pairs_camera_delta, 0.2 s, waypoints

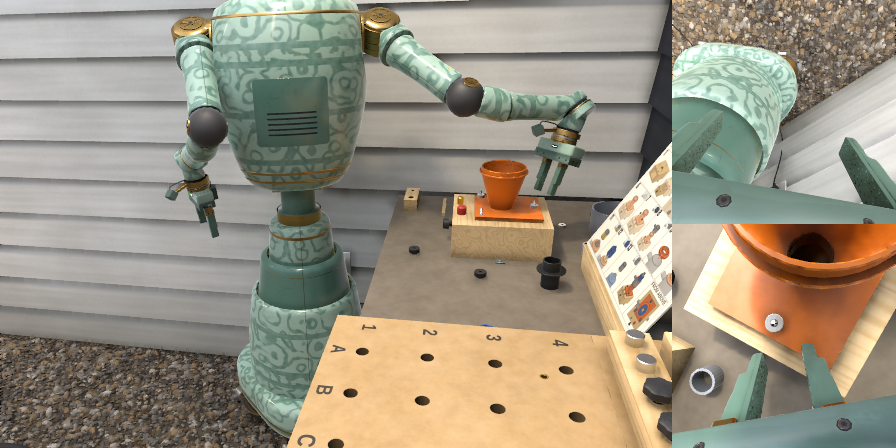R 537 -92 1524, -28 93 22, -48 -34 81, 33. L -372 5 1733, 13 88 45, -47 -34 81, 110. Base. Camera 1395, -4 -92 -39

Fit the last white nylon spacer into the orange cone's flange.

R: position x=+34 y=-15 z=+32 rotation rx=-2.6 ry=-19.9 rz=-6.6 grip=+4 | L: position x=+0 y=+0 z=+0 | base forward=+0 left=+0 turn_left=+0.0
